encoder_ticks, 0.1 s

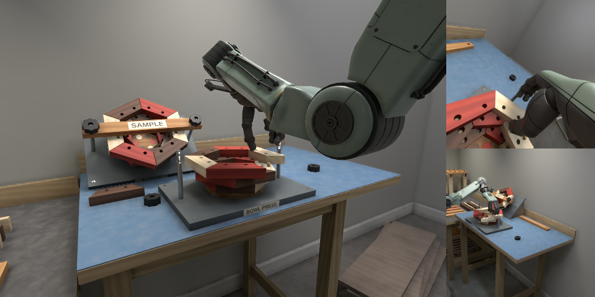R joints -44 22 93 -48 -111 75, 563 256 143, 9 -9 -99, 63 -76 13, 59, tips 20 18 148, 31 96 150, 9 97 150, -13 49 76. Torso joints 689. Base. Camera -153 251 281, 96 17 -22, 17 -99 -1
1546,2304,3107,1499,791,2901,59,20,18,148,31,96,150,9,97,150,-13,49,76,689,0,0,2048

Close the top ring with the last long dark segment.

1524,2314,3128,1499,781,2854,58,20,17,148,31,95,150,9,95,150,-13,49,78,689,0,0,2048
